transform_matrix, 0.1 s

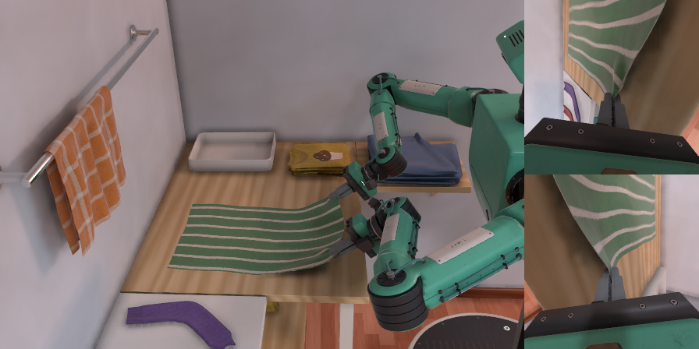R 522 -177 844, 79 -1 -61, 61 -2 79, 2. L 523 90 843, 80 -2 -60, -60 1 -80, 3. Base. Camera 553 1287 1807, 11 -85 -51, -99 -9 -6
right matrix: 0.019 0.609 0.793 0.522 1.000 -0.015 -0.012 -0.177 0.004 0.793 -0.610 0.844; gripper: 0.002
left matrix: -0.019 -0.604 0.797 0.523 -1.000 0.007 -0.018 0.090 0.005 -0.797 -0.604 0.843; gripper: 0.003
base: 0.000 0.000 0.000

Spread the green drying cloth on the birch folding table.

right matrix: 0.019 0.632 0.775 0.511 1.000 -0.013 -0.014 -0.178 0.001 0.775 -0.632 0.830; gripper: 0.000
left matrix: -0.019 -0.626 0.779 0.511 -1.000 0.005 -0.020 0.091 0.009 -0.780 -0.626 0.830; gripper: 0.005
